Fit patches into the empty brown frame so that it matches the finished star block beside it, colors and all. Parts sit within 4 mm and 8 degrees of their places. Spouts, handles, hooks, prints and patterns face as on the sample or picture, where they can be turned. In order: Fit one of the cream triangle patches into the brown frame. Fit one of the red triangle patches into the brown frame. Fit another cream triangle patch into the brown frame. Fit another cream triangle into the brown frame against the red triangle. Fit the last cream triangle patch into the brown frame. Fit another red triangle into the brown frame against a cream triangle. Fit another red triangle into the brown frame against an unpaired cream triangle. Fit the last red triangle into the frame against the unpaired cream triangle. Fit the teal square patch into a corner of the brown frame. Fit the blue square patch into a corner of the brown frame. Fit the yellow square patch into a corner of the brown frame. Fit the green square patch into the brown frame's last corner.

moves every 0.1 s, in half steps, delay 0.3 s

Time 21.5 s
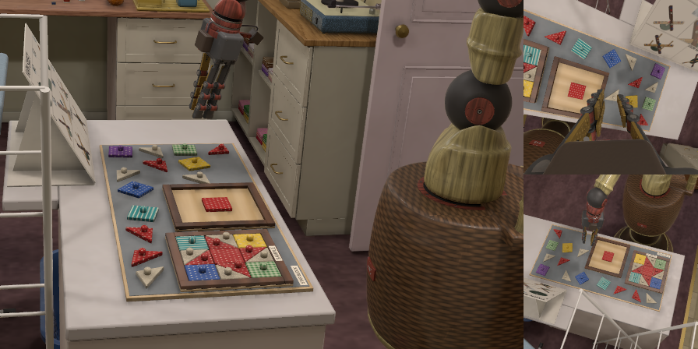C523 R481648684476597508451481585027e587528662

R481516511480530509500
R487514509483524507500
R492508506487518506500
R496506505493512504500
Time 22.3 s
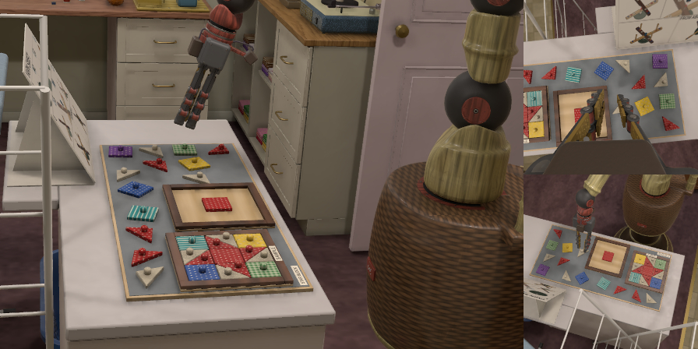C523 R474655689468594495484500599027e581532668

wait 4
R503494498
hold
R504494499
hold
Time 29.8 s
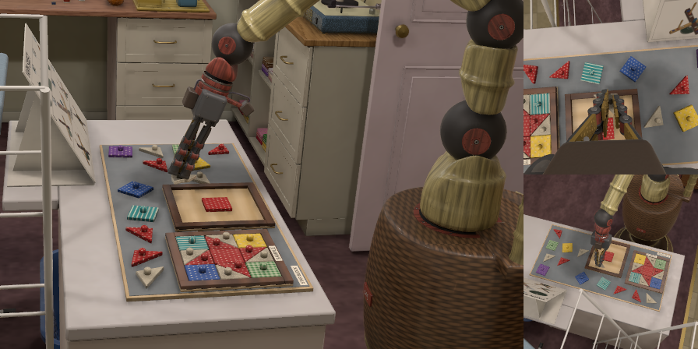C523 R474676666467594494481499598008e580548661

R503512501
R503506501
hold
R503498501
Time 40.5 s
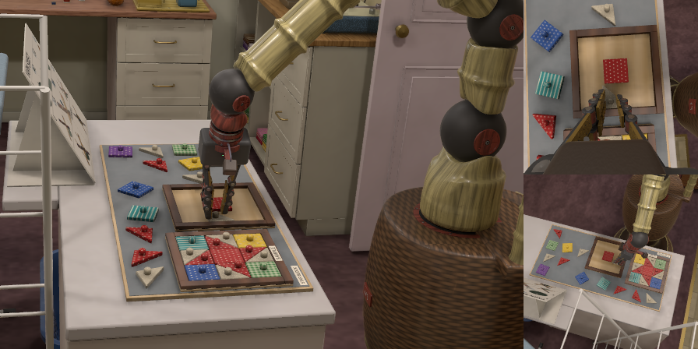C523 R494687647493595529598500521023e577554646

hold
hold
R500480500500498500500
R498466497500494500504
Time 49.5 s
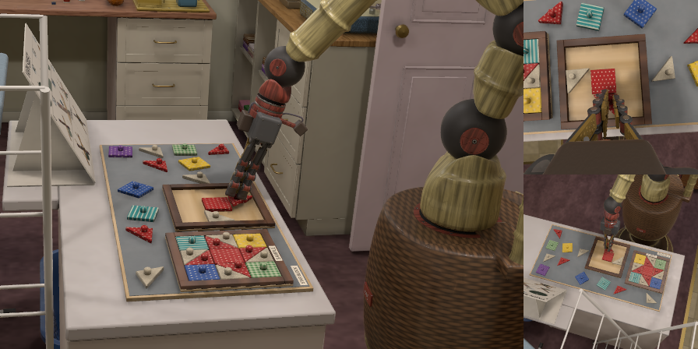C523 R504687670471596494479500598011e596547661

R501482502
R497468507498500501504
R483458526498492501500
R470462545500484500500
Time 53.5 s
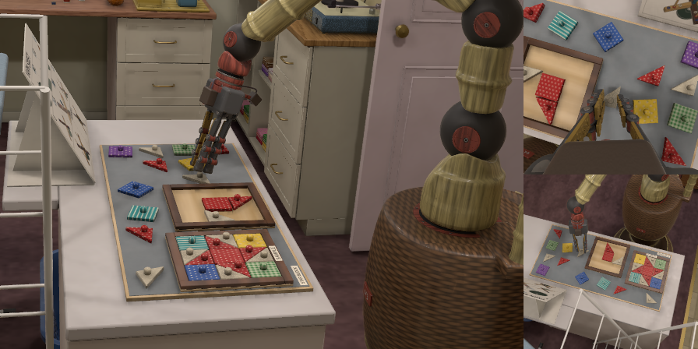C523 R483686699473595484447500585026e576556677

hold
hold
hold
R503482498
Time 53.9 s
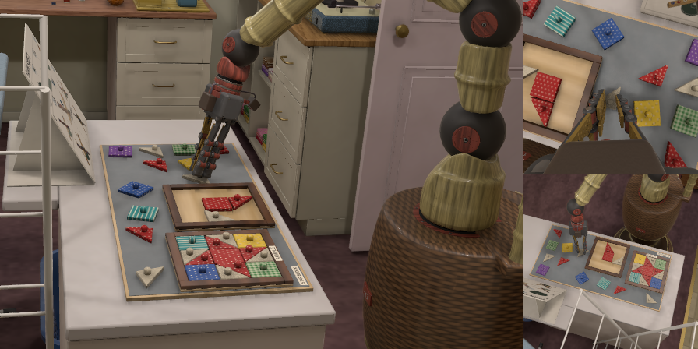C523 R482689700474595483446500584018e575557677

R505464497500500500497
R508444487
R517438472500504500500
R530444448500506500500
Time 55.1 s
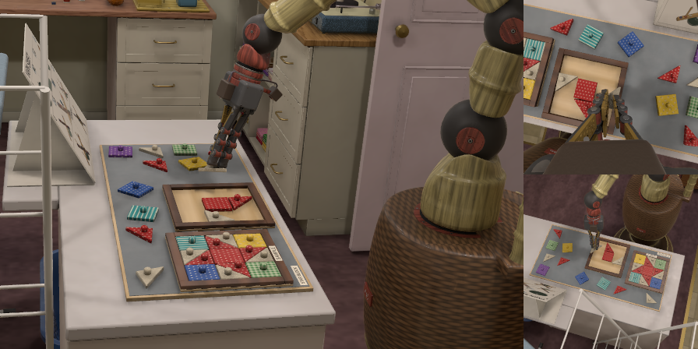C523 R492676682472595486453499588009e591547666

R503506501
hold
R502502499
hold
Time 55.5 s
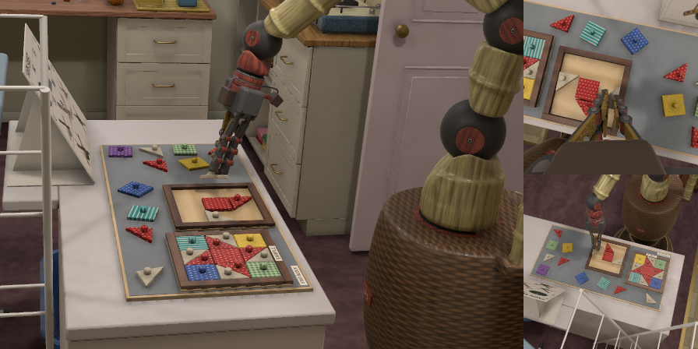C523 R493679681473595486453500588009e590548666

hold
hold
hold
hold
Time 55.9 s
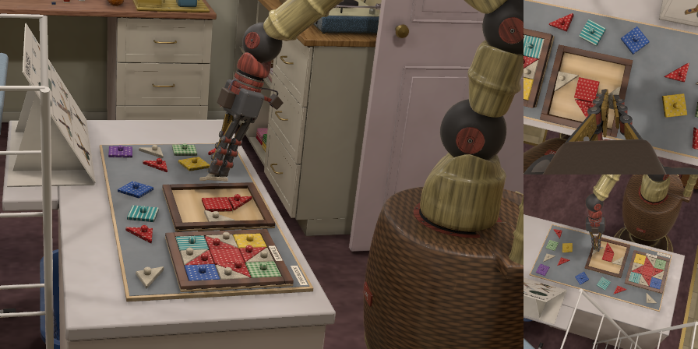C523 R493680681472595486453500588009e589549666

R503508501
R503518501
R503524501
R503522501
R503520501
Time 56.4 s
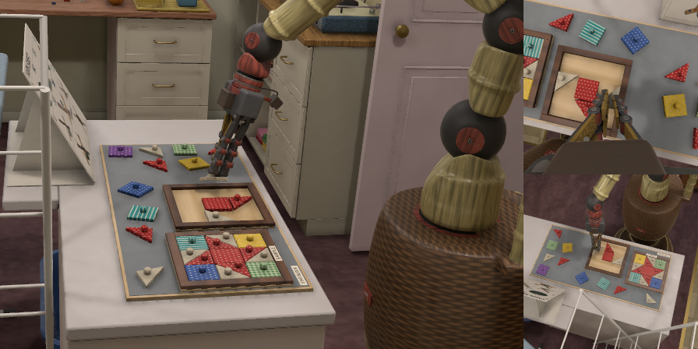C523 R493680681472595486453500588009e589549666

R502514499501500502513
R502508499
R502504499
hold
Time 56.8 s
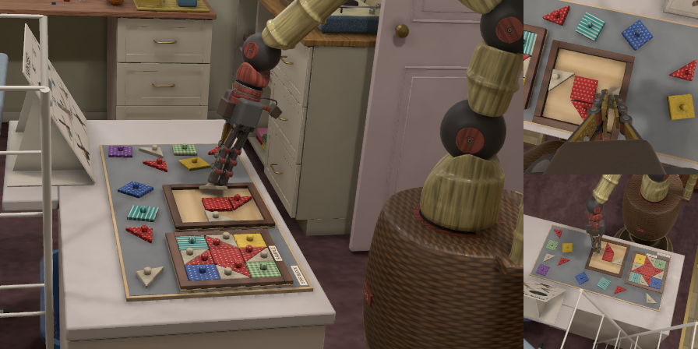C523 R493686681473595486453500588009e586551667

hold
hold
hold
hold
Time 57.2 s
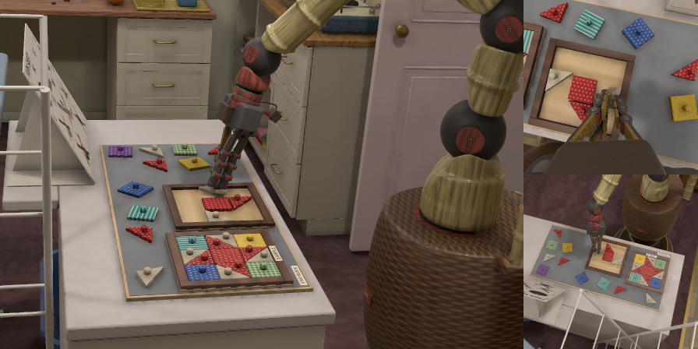C523 R493687681472595486453499588011e585551668

hold
hold
hold
hold
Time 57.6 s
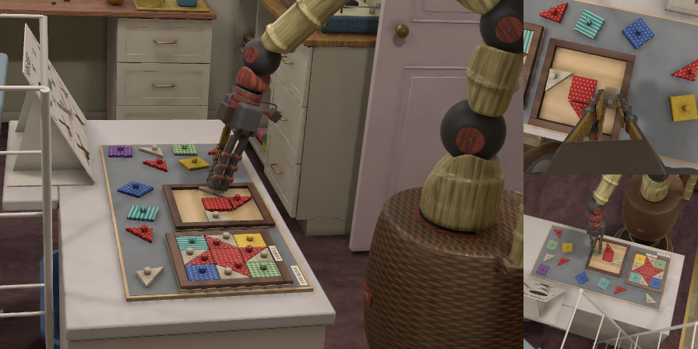C523 R493687681472595486453499588022e585551668

R501482502
R497466509500500500504
R478458532
R459464557
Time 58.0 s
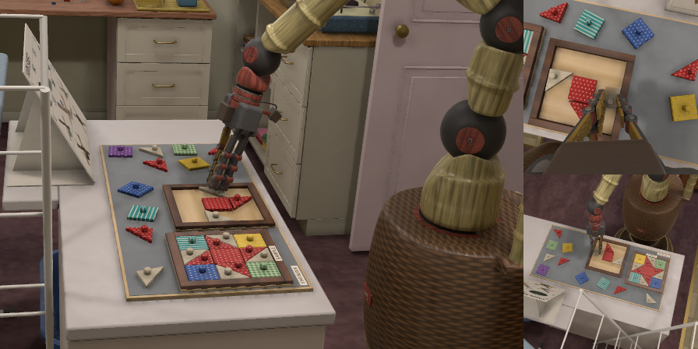C523 R493687681472595486453499588022e585551668

R441474581
R434484592
R432488596
R434490595502502499500
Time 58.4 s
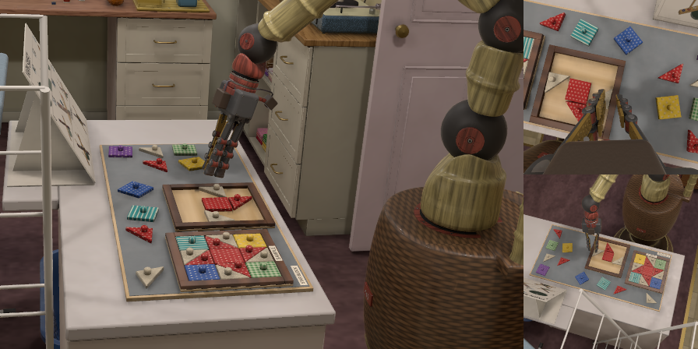C523 R488681687472595486453499588022e585550669

R435490594
R434494592
R434498592
R434500588
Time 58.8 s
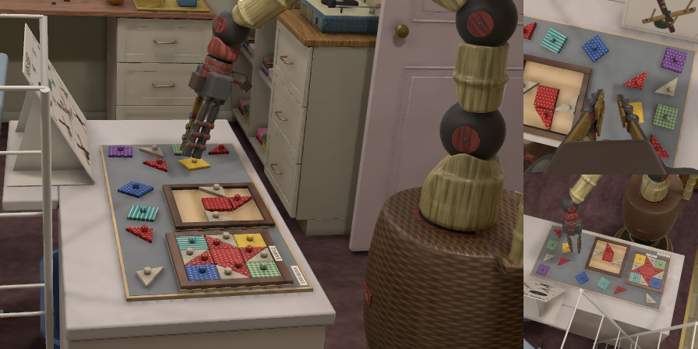C523 R475678706473595485453500588026e573556679

R443500577
R455502562503500501500
R472504541
R484504523
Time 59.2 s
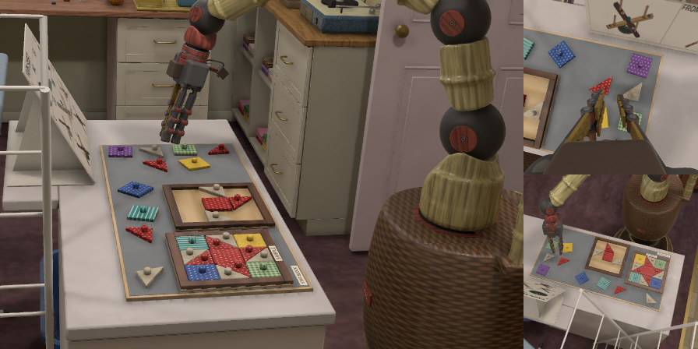C523 R461678725474595486453500588026e561564690

R494506509
R500510500
R502510496
R502508496
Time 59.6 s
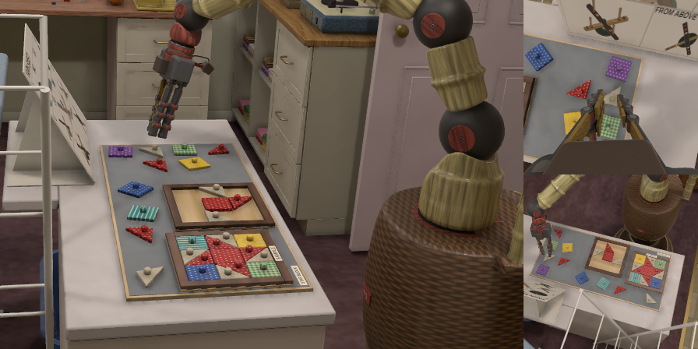C523 R454680735474596486453500588026e554571696

R502502499
hold
hold
R503498498
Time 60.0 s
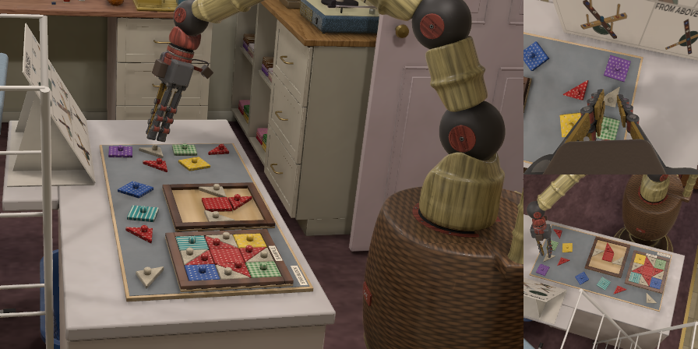C523 R453682736474596487453499588026e553572696

hold
hold
hold
R503504498
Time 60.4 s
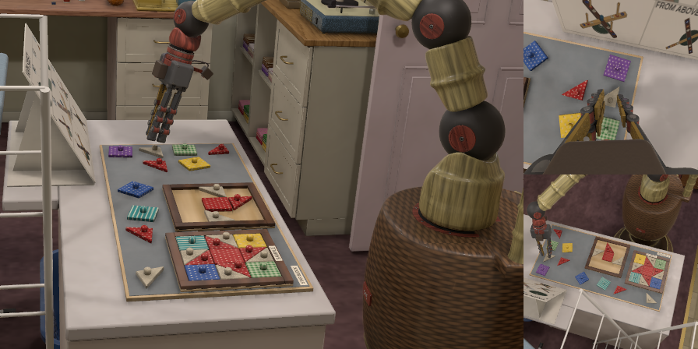C523 R453683736474596487453499588026e553572696

R503512498
R503520498
R502520499500500500482
R503516498
R502508496
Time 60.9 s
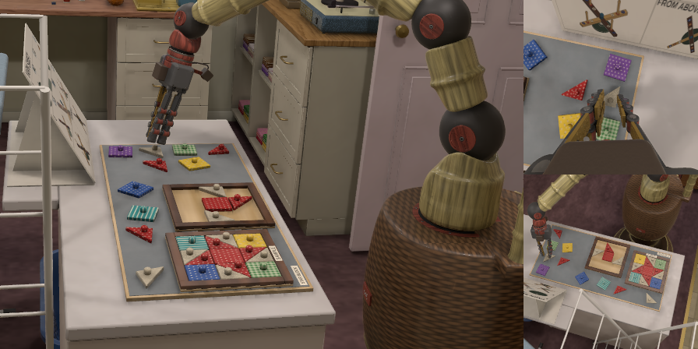C523 R453685736474596487453499588026e553573697

hold
hold
hold
hold
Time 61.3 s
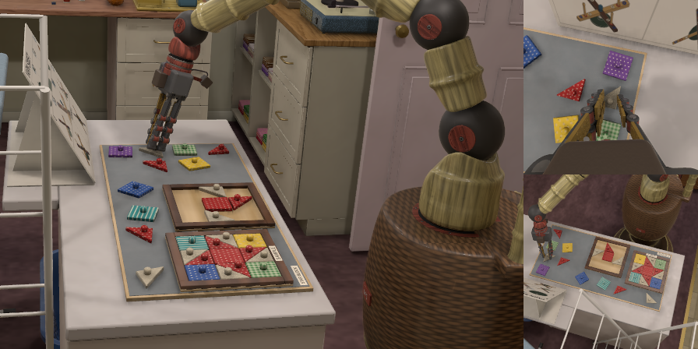C523 R453689736474596487453500588025e552575697

hold
R502480499
R505464497500502500497
R517452482501510502500
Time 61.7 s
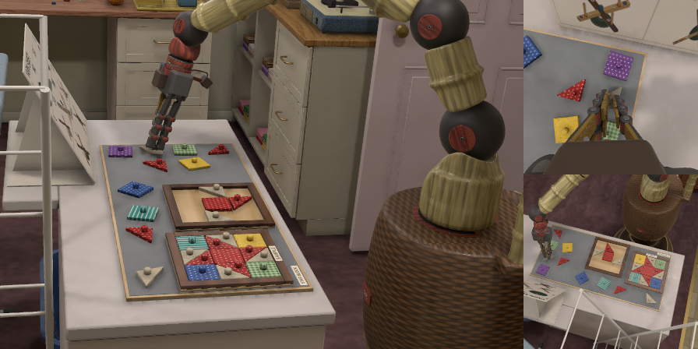C523 R453688735474596487453500588010e552575697

R533456463500520500500
R544462447500530500500
R549470440500536500500
R551480439500540500500
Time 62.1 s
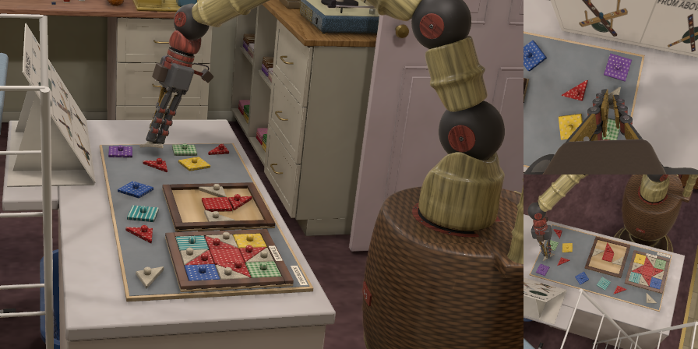C523 R454684734473596487455499590009e554571695

R551484439499540498500
R551488439499538498500
R552488438499538498500
R552488438499538498500
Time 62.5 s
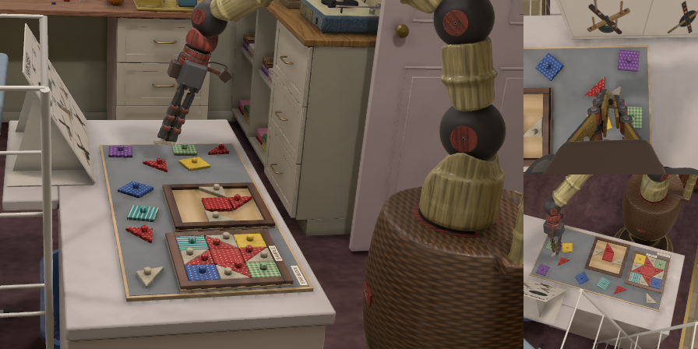C523 R463678723470595494478499598009e565560685

R552490438499538498500
R551492437499538498500
R551492437499540498500
R552492438500540500500
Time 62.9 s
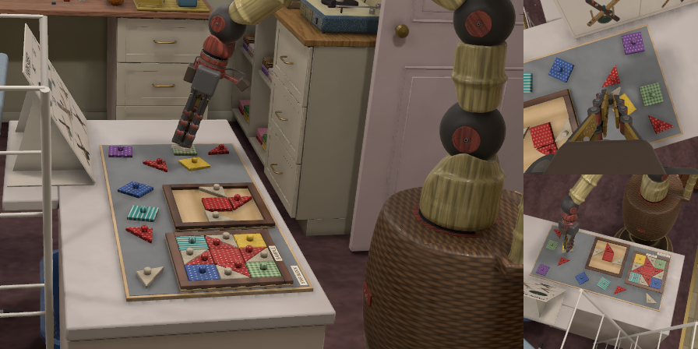C523 R473676711470595502505500600009e575553676

R552494438500538500500
R552496438499538498500
R551496439499540498500
R551498439499540498500
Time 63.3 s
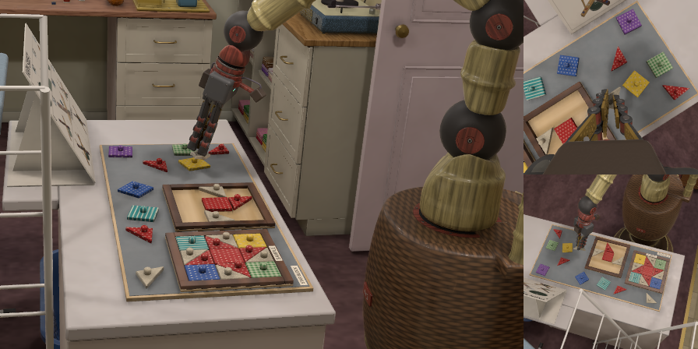C523 R483675698472595510532500595009e584548667

R551498439498540501500
R552498441497540499500
R552498441499540498500
R549500440499538498500
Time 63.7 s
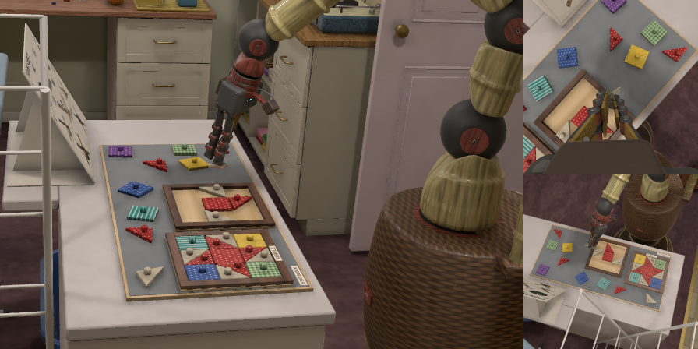C523 R493675686475595517556500583009e592546661

R549502443500536500500
R541502450498532501500
R535504462497526499500
R522504476497518499500
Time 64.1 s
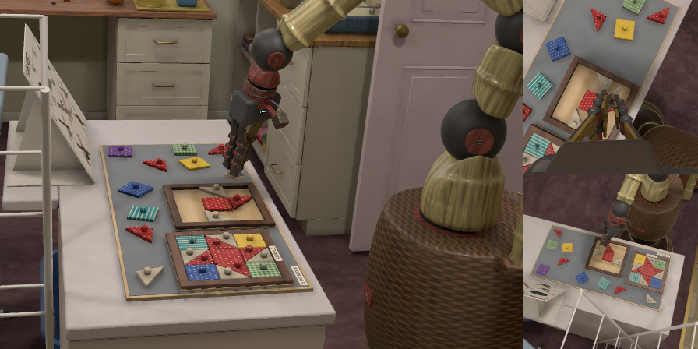C523 R504675673481595523576500565009e599545657

R514504486499510498500
R508508494499504498500
R504510499
R501510502
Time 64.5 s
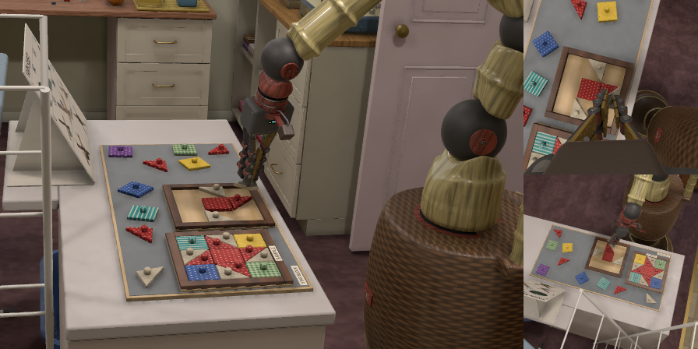C523 R510676665485595526587501549009e602545655

R501508502
hold
R502502503
hold
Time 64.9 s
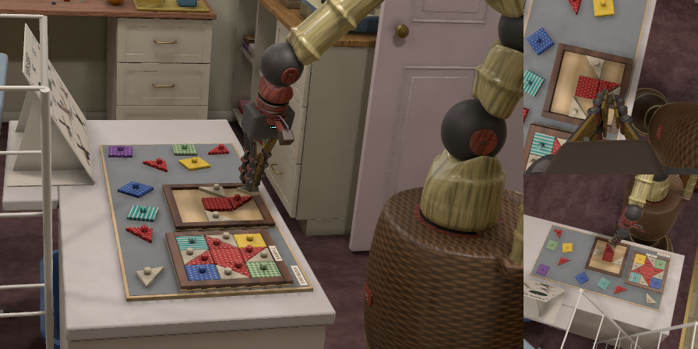C523 R511679664486596526588500548009e601546654

hold
hold
hold
hold
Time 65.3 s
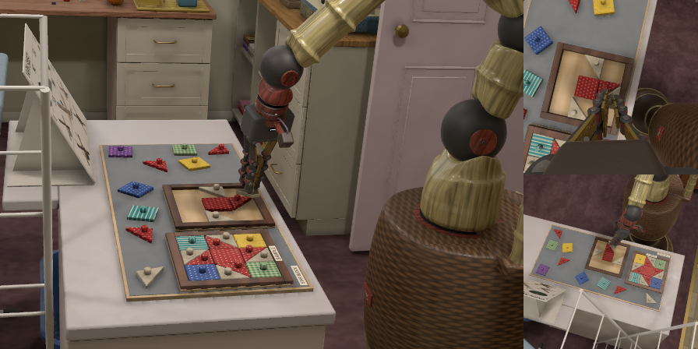C523 R511680664486596526588500548009e600546654

hold
hold
R502498503
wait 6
R501508502
R501518502
R502524503
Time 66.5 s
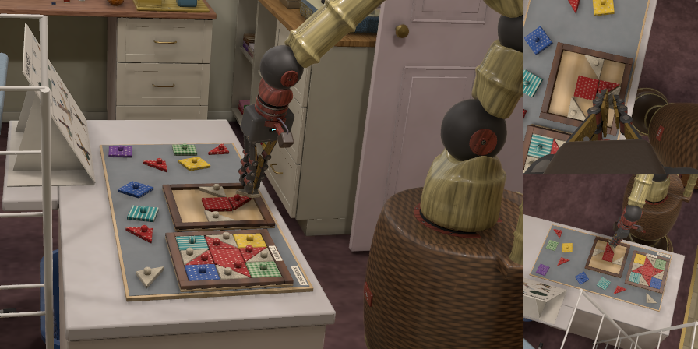C523 R511680664486596526588500548009e600546654

R501522502499502503500
R503520501
R504516502500500500513
R501508502
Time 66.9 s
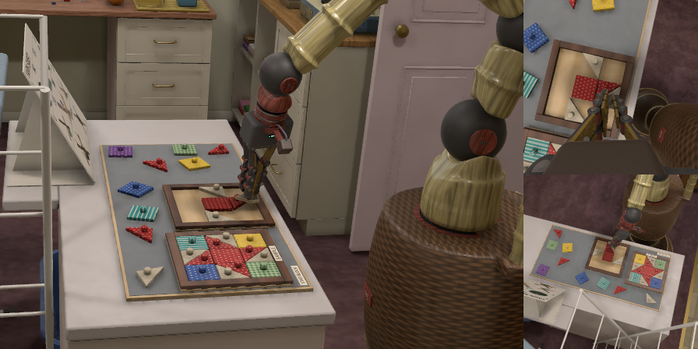C523 R511684664486596526588500548009e598547654

R501504502
hold
hold
hold
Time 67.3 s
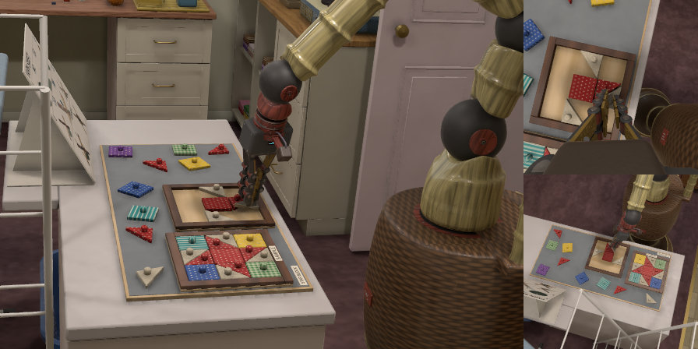C523 R511687664486596526588500547009e596549654

hold
hold
hold
R501482497500498500500e511500502
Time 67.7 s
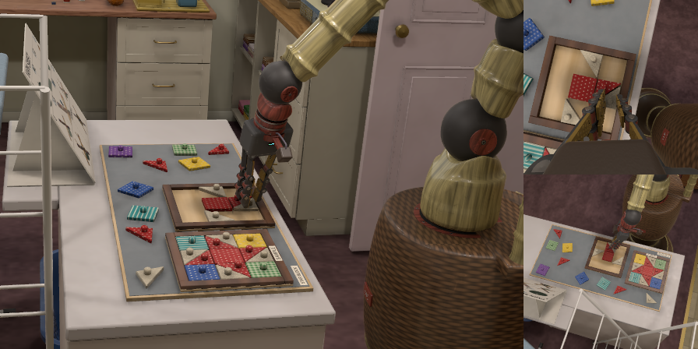C523 R511687664486596526588501547022e596549654

R497466492500494500504e517496500
R486462476501484502500e513494498
R474470457501474502500e497494492
R465482441500466500500e487498487
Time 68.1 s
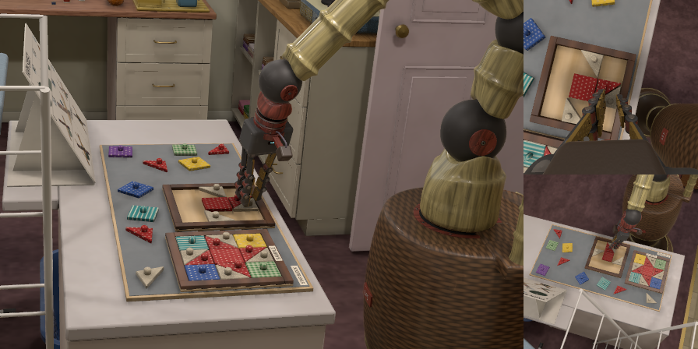C523 R511686664485596526588501548022e596549654

R460484433500462500500e482502488
R460488430500460500500
R463490431498460501500
R461490432498458501500
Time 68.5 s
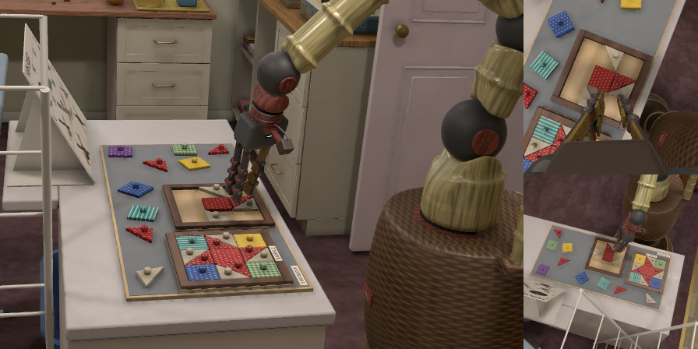C523 R505680654480595523577500564026e598548653

R461490432499458503500
R461492432499458503500
R461494432498460501500
R459494431498460501500
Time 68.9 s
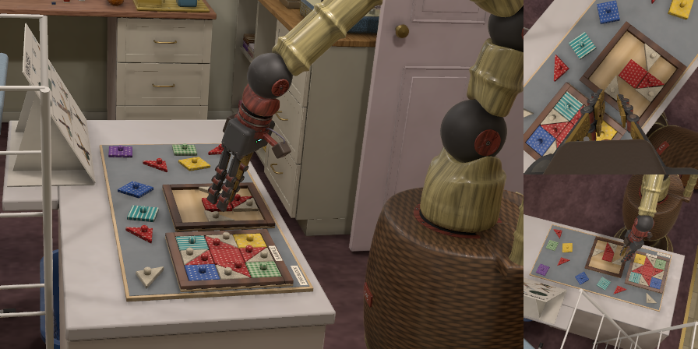C523 R497679640474595517556500583026e594548650

R460496433498458501500
R461496432498458501500
R461494432498458501500
R461496432499460503500
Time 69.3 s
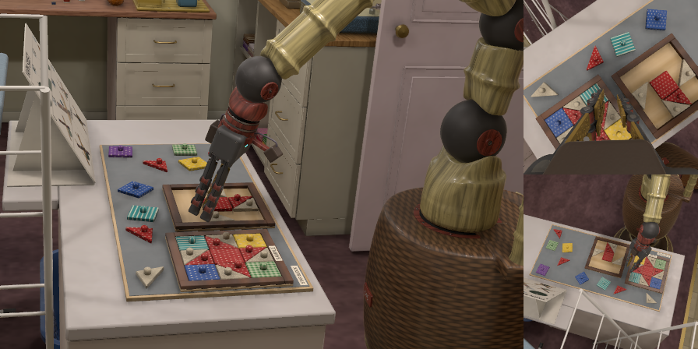C523 R488678625470595510530500595026e589549646

R461498432499460503500
R461498432498460501500
R461498432498458501500
R461500435497458502500
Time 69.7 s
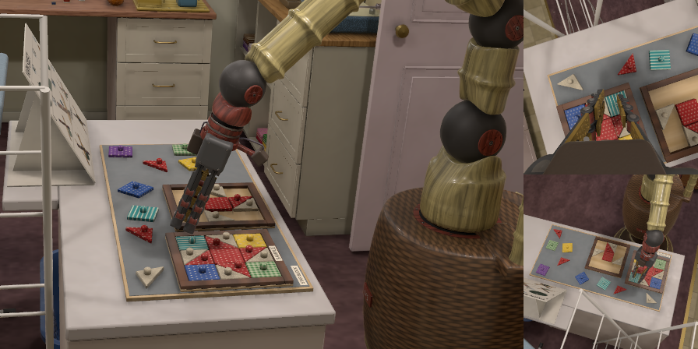C523 R480678611468595501502499600026e582551642

R464500435497460502500
R468500445498466501500
R474500455498472501500
R484502470498480501500
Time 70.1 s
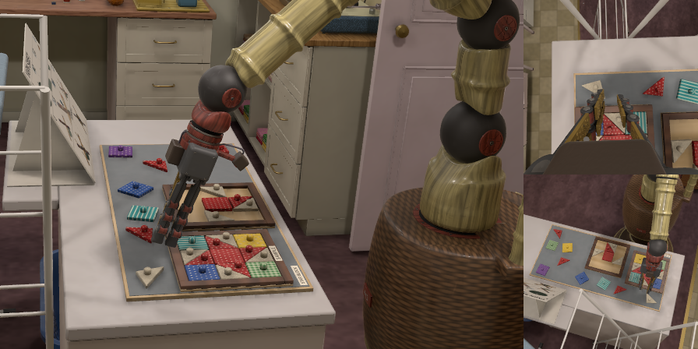C523 R473678599468595493476499597026e574554637

R490504482498488501500
R498506494
R500510500
R502510503
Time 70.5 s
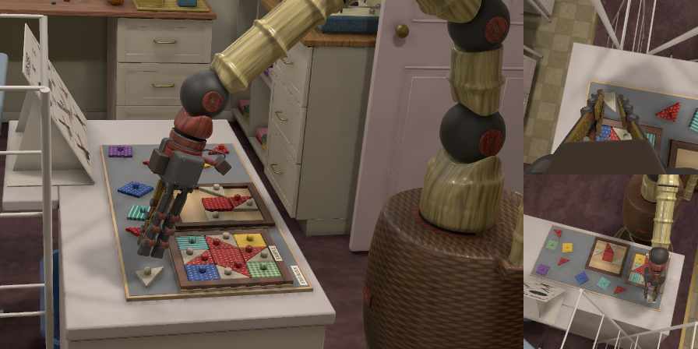C523 R467679588470594486456500590026e568557634

R502508503
hold
R501500502
hold
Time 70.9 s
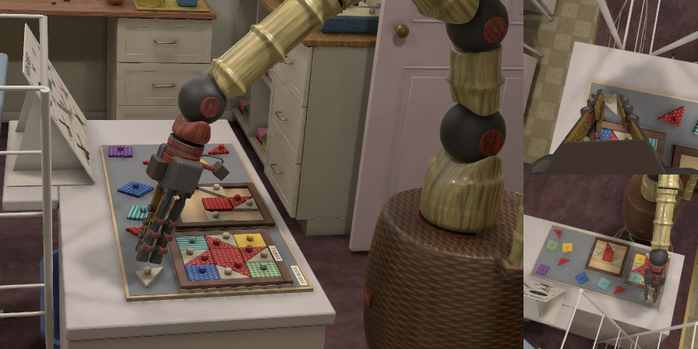C523 R466682587470594485455500589026e567558633

hold
hold
hold
hold
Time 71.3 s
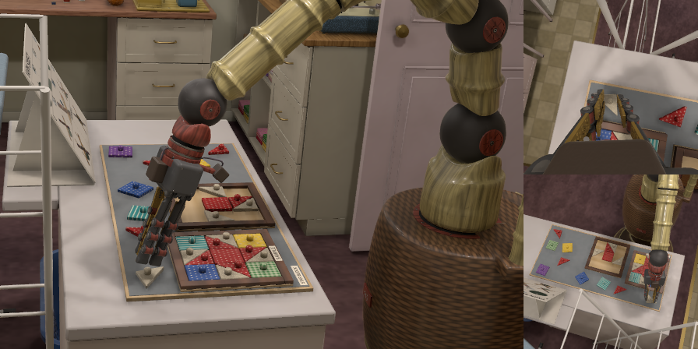C523 R466683587470594485455500589026e566559633

R504506502
R504514502500498500500
R504520502
R501518502498498501482
R501514502
R501508502
hold
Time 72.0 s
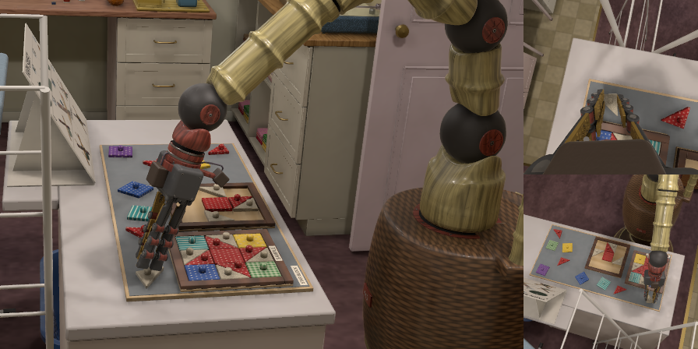C523 R467686587471594485455500589026e565560633

hold
hold
hold
hold
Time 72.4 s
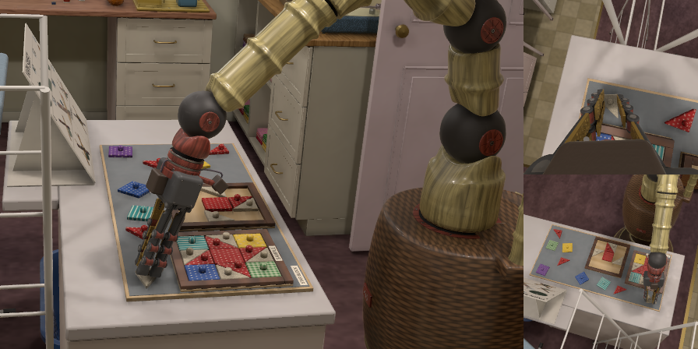C523 R466688587470594485454500589025e564561632

hold
hold
R502498503500500500497
hold
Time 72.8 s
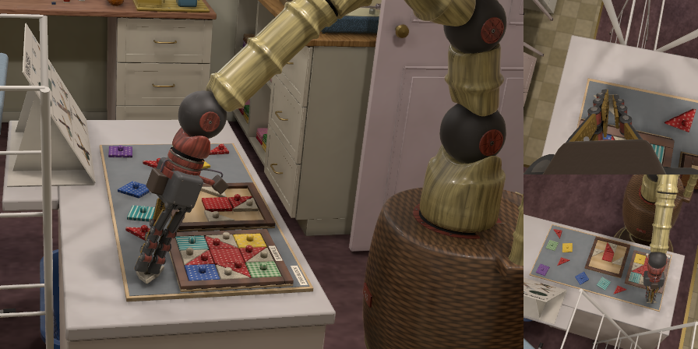C523 R466688587470594484454500589008e564561632

hold
R502480503
R503462508
R505446533500504500500
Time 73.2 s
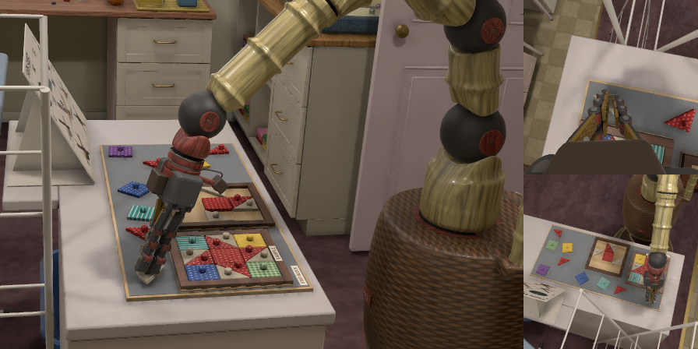C523 R466688587470594484454500589008e564561632

R511450563500506500500
R514458592500510500500
R515468608500510500500
R515478615502512499500
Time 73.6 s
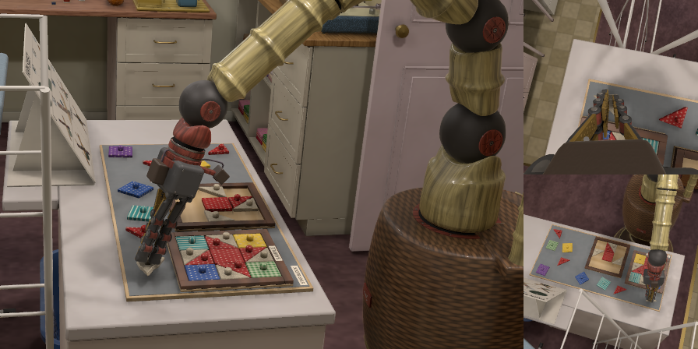C523 R467683589470594485455500589008e567558634

R516484617502512499500
R517490619502512499500
R517492619500512500500
R515494620500512500500
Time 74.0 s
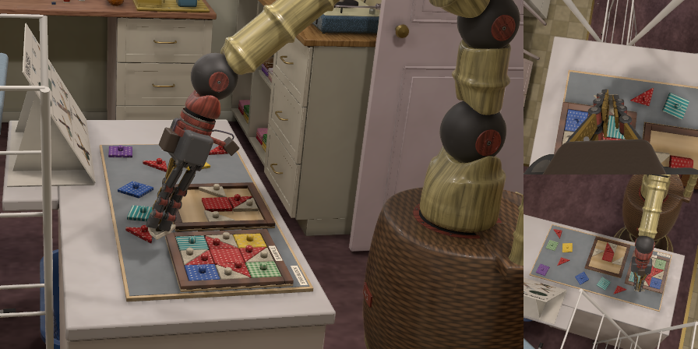C523 R469676610469594487461500592008e574552643

R515496620502514499500
R516498617503514501500
R515500613503512501500
R514502599502510499500
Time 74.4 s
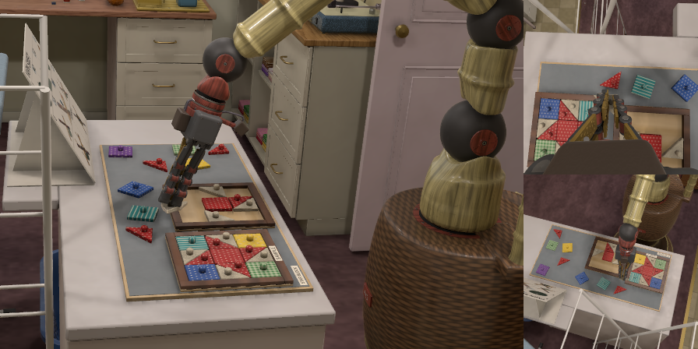C523 R473675633468594489469501595008e580549652

R511504581502508499500
R508504555503506501500
R506506534
R503508515
